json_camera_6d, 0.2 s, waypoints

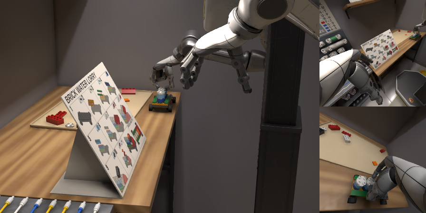R 8 -74 1885, -6 96 26, -88 -18 44, 14, tips 16 29 122, 18 68 124, 7 49 68, -11 46 61. L 124 -51 957, 13 81 57, 90 14 -42, 104, tips 9 10 133, 25 -112 135, 6 -113 135, -11 -113 131. Base. Camera 578, 2 -95 -30
{"right": {"position": [0.008, -0.074, 1.885], "rotation": [-0.467, 0.206, -0.860, -0.882, -0.178, 0.437], "gripper": 0.014, "thumb": [0.016, 0.029, 0.122], "index": [0.018, 0.068, 0.124], "middle": [0.007, 0.049, 0.068], "ring": [-0.011, 0.046, 0.061]}, "left": {"position": [0.124, -0.051, 0.957], "rotation": [0.420, -0.568, 0.708, 0.898, 0.145, -0.416], "gripper": 0.104, "thumb": [0.009, 0.010, 0.133], "index": [0.025, -0.112, 0.135], "middle": [0.006, -0.113, 0.135], "ring": [-0.011, -0.113, 0.131]}, "base": [0.000, 0.000, 0.000]}

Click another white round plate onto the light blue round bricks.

{"right": {"position": [0.008, -0.073, 1.885], "rotation": [-0.467, 0.206, -0.860, -0.882, -0.178, 0.437], "gripper": 0.000, "thumb": [0.015, 0.036, 0.121], "index": [0.020, 0.060, 0.120], "middle": [0.007, 0.049, 0.068], "ring": [-0.011, 0.046, 0.061]}, "left": {"position": [0.123, -0.051, 0.957], "rotation": [0.420, -0.568, 0.708, 0.898, 0.145, -0.417], "gripper": 0.104, "thumb": [0.009, 0.010, 0.133], "index": [0.025, -0.112, 0.135], "middle": [0.006, -0.113, 0.135], "ring": [-0.011, -0.113, 0.131]}, "base": [0.000, 0.000, 0.000]}
